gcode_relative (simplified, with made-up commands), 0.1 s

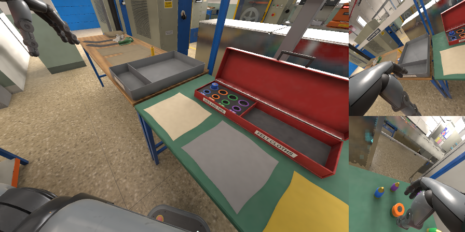R 282 -770 83, 0 1 -100, 43 -90 -1, 58, tips 17 9 123, 27 84 124, 6 84 125, -13 41 67. L 412 445 322, 0 0 -100, -100 0 0, 96, tips 17 13 122, 29 -106 123, 6 -107 125, -18 -107 121. Base. Head 14 46. Camera 128 20 418, 68 17 -72, 25 -97 0

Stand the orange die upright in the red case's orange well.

T1 G91 G1 X0.1 Y0.0 Z-2.2 A0.0 B0.0 C0.0 S58.4
